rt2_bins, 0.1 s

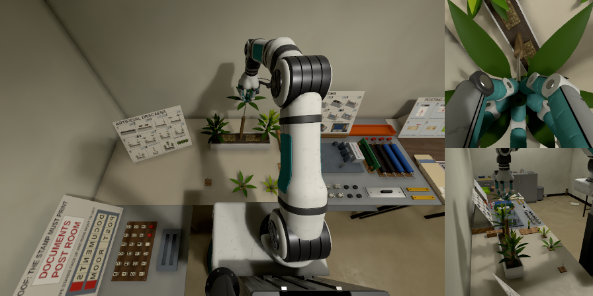R 713 58 440, 1 1 -100, -11 99 1, 13, tips 0 -14 145, 13 -4 146, 8 12 145, -9 12 146, -14 -4 146. Base. Head 0 57. Camera 13 187 1048, 54 0 -84, 0 -100 0

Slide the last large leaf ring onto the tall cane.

0 128 128 125 128 128 128 254 128 128 128 128 128 128 128 128 128 128 128 128 128 128 128 128 128 128 128 128
